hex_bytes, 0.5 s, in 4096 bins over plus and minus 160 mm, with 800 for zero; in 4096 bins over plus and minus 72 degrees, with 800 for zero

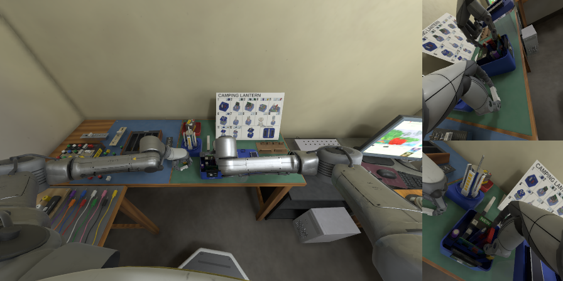R 27 586 440, -2 100 -1, -6 1 100, 30, tips 13 18 134, 16 82 136, 7 48 70, -12 46 62. L -144 637 416, 0 100 0, -88 0 -47, 22, tips 14 -24 134, 17 -77 135, 7 -48 68, -12 -47 60. Base. Head 8 46. Camera 683, 0 72 69, 100 0 0

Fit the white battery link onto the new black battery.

80B7F770F800800800B748008008008008008008007F48428047E9845800800800800800800EEA800800800800800800800800800800800800800800800800800
